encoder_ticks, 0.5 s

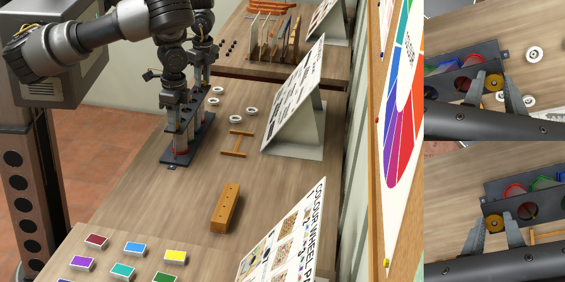R joints 116 11 -116 128 -58 8 -146, 389 -100 134, 0 0 -100, 18 98 0, 29. L joints 112 29 -115 124 -68 8 145, 438 200 133, 0 -1 -100, 61 79 -1, 29. Torso joints 718. Base. Camera 600 -1370 860, -7 85 -52, 100 9 2
3368,2173,724,3508,1387,2137,384,29,3322,2379,742,3463,1278,2143,3700,29,718,0,0,2048

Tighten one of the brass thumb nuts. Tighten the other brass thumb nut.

3359,2177,735,3511,1373,2132,1124,0,3334,2373,720,3468,1296,2137,2966,0,719,0,0,2048
